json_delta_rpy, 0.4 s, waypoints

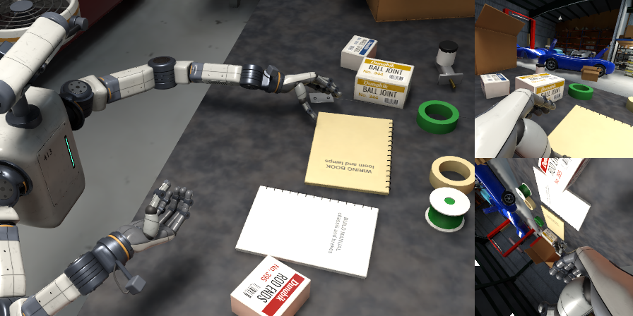R 489 -168 264, 23 76 61, 38 51 -77, 46, tips 15 17 124, 21 77 126, 4 78 125, -12 78 122, -28 80 109. L 673 454 60, 75 -22 -63, -51 -80 -33, 82, tips 15 2 124, 21 -96 127, 4 -95 125, -12 -98 121, -27 -96 107. Camera 859 -894 1066, -24 71 -67, 96 29 -3

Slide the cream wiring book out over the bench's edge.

{"right": {"position": {"x": 8.6, "y": 34.9, "z": 9.9}, "rotation": {"roll": 6.6, "pitch": 10.2, "yaw": 6.8}, "thumb": {"thumb_x": -0.1, "thumb_y": -0.8, "thumb_z": -0.7}, "index": {"index_x": 0.0, "index_y": 0.2, "index_z": 0.0}, "middle": {"middle_x": 0.0, "middle_y": 0.2, "middle_z": 0.0}, "ring": {"ring_x": 0.0, "ring_y": -0.2, "ring_z": 0.0}, "little": {"little_x": 0.5, "little_y": -0.2, "little_z": 0.0}}, "left": {"position": {"x": 8.3, "y": 14.8, "z": 7.6}, "rotation": {"roll": 16.7, "pitch": 0.2, "yaw": -6.2}, "grip": 0.73, "thumb": {"thumb_x": -0.1, "thumb_y": -5.6, "thumb_z": 0.0}, "index": {"index_x": 0.6, "index_y": 7.4, "index_z": -1.6}, "middle": {"middle_x": 0.0, "middle_y": 6.2, "middle_z": 0.0}, "ring": {"ring_x": -1.0, "ring_y": 7.9, "ring_z": 0.1}, "little": {"little_x": -0.5, "little_y": 6.7, "little_z": 2.1}}}
